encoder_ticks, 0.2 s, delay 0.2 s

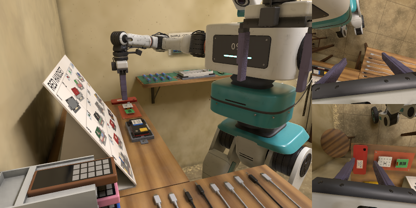R joints 101 100 -92 117 -88 99 -136, 305 -484 38, 1 0 -100, 46 89 0, 66. L joints 133 48 -91 121 131 -101 77, 293 179 219, 0 0 -100, 0 100 0, 128. Torso joints 284. Base. Camera 819 423 358, -58 -74 -34, -78 62 -4
3202,3190,997,3380,1046,3170,504,66,3564,2599,1009,3429,3540,902,2920,128,284,0,0,2048

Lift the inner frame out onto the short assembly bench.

3186,3079,1019,3421,1079,3166,857,62,3564,2599,1009,3429,3540,902,2920,128,284,0,0,2048
